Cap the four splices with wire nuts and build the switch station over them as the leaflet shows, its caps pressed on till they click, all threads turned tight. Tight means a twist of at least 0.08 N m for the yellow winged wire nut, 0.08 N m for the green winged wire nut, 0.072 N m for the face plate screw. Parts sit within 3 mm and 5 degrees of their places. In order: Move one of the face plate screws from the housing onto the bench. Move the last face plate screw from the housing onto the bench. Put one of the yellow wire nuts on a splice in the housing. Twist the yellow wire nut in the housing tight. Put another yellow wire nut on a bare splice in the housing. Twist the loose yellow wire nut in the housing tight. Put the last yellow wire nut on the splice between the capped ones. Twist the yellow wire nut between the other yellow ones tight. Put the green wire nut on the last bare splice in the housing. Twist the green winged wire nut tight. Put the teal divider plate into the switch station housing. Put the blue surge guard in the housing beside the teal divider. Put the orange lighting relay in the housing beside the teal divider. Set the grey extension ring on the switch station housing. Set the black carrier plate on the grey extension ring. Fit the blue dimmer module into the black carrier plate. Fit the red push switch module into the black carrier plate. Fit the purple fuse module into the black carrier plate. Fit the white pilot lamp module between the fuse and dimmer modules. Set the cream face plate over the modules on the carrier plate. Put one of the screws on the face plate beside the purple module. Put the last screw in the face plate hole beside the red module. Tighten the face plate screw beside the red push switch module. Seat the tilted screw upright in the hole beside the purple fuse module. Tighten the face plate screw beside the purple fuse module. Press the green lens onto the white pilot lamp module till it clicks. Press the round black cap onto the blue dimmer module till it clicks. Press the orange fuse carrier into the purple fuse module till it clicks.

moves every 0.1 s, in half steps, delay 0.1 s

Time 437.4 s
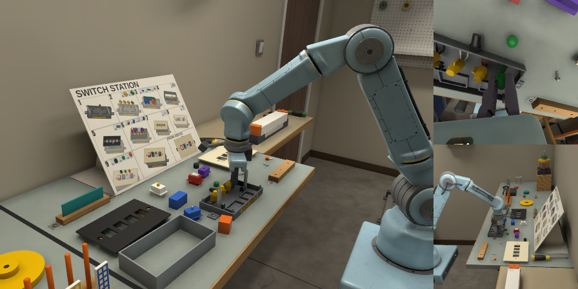C520 R518605455499600499515501599013e584509435

R504498500500546500500
hold
hold
R502496502500500500505
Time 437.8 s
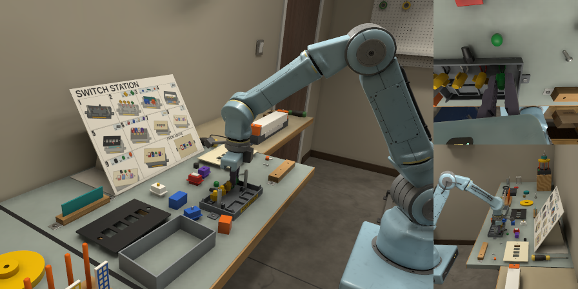C520 R518605455499600500535501594013e584509434

R502492504500494500500
R498484504500464500500e506496499
R496478502500434500500
R494480501500412500500
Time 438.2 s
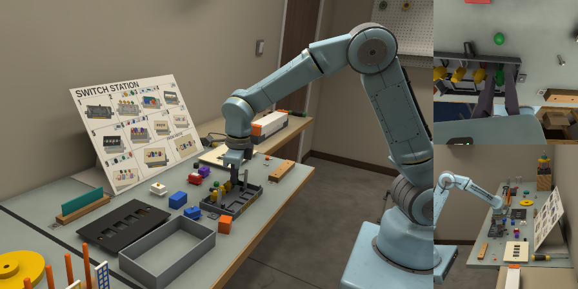C520 R518602455499600500511501599018e585508434

R492492501500398500500
R490500497502388500500
R492500495502388500500
R492500495500390500500
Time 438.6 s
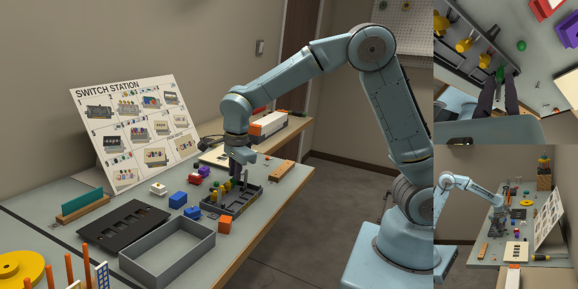C520 R516600455499600500437499577018e586508439

R493502493500388500500
R495500491500388500500
R499498492502388500500
R501500492502388500500
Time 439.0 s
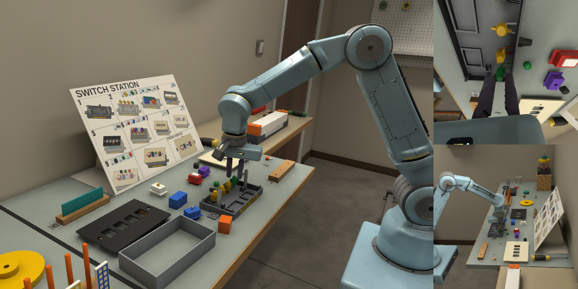C520 R515600454499600500400499504018e587509444

R503502490500388500500
R503500490500390500500
R505500492502390500500e507502529
R507500493502388500500
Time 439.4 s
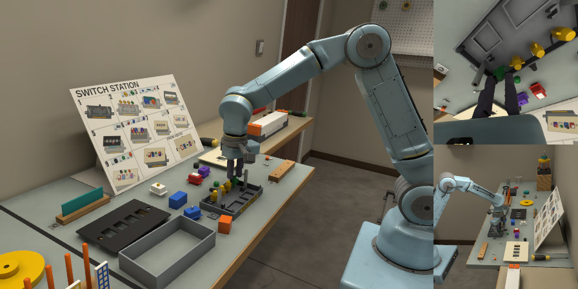C520 R516600452499600500430499428018e588509449

R506502497502388500500
R508500497500390500500
R508500499500390498500
R510500501502388500500
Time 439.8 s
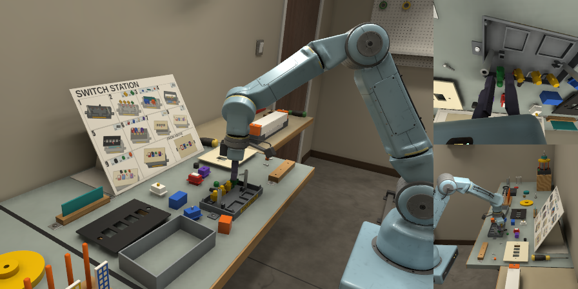C520 R518600451499600499505499400018e590509454

R508502503502386500500
R508500505500390500500
R506502505500390498500
R505500507500392500500
